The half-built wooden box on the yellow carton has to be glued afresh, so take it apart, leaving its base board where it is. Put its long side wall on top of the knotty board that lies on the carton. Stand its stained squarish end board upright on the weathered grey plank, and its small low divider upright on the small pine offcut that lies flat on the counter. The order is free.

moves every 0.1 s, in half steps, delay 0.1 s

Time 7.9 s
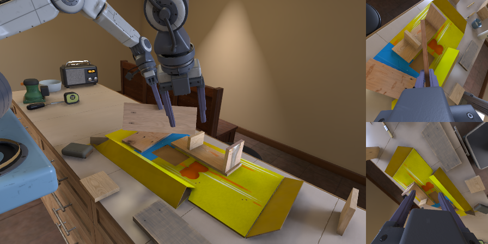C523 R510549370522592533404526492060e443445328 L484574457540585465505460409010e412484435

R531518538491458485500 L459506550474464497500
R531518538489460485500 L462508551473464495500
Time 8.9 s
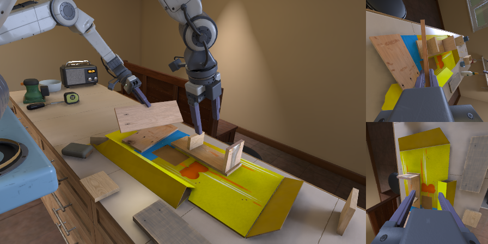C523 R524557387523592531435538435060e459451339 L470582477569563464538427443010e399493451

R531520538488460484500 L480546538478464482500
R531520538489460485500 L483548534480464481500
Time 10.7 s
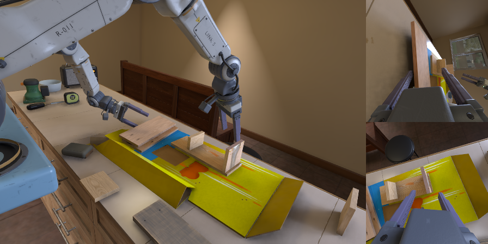C523 R549577416528591530548513413060e481478361 L465605488593536489533408480077e392518462

R522534527491462486500
R519532522491466486500
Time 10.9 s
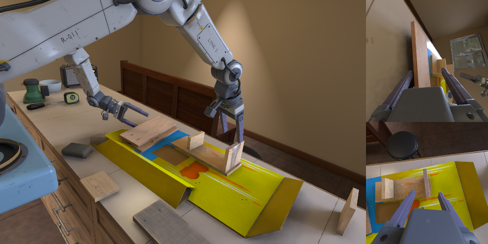C523 R551581419528591530560508420060e483482363 L465605488593536489533408480077e392518462

R514528516492474488500
R510522511494480492500
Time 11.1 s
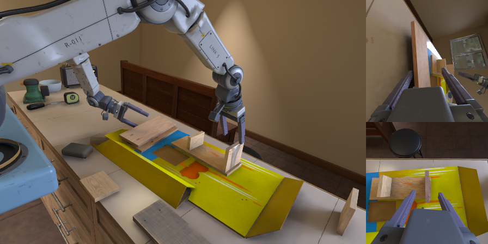C523 R553584421529591530569502428060e485487365 L465605488593536489533408480077e392518462

R505512506
hold
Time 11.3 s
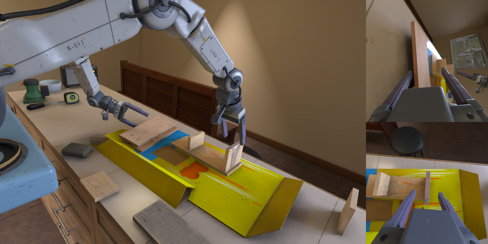C523 R554586422529591530572500431060e486488365 L465605488593536489533408480077e392518462

hold
hold
L491494504
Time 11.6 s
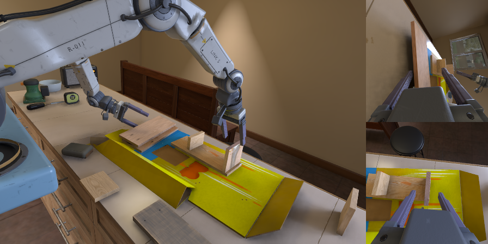C523 R554586422529591531573500431060e486488365 L465605488593536489533408480077e392518462

L478488510
L462476518
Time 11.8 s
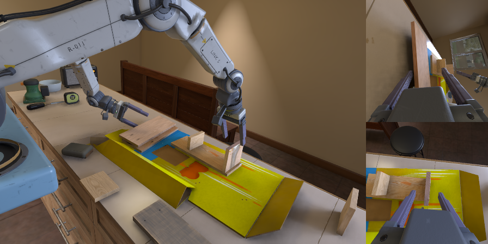C523 R554586422529591531572500431060e486488365 L464604489593536489533408480077e391517462

L452466520501500502492
L453450518500500504500
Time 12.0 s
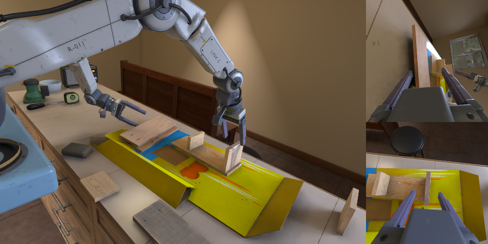C523 R554586422529591531572500431060e486488365 L459601491593536489534408480069e388515463

L464440508501502511492
L489436494504504518500
